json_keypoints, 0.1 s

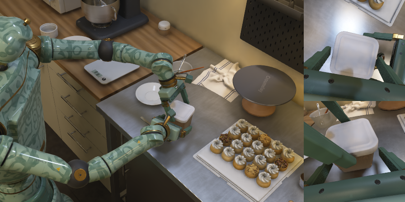R 667 127 42, 41 80 -44, 89 -45 0, 110. L 675 156 87, 36 -18 -91, -45 -89 0, 107. Camera 639 -1011 1195, -5 74 -68, 100 8 2
{"right": {"points": [617.6, 30.7, 94.5, 608.7, 156.2, 41.5, 724.5, 97.1, 41.6]}, "left": {"points": [631.5, 177.8, 196.6, 646.5, 99.1, 87.0, 704.0, 212.3, 87.1]}}

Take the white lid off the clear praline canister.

{"right": {"points": [617.5, 30.3, 94.6, 626.5, 146.7, 41.7, 706.6, 105.7, 41.7]}}
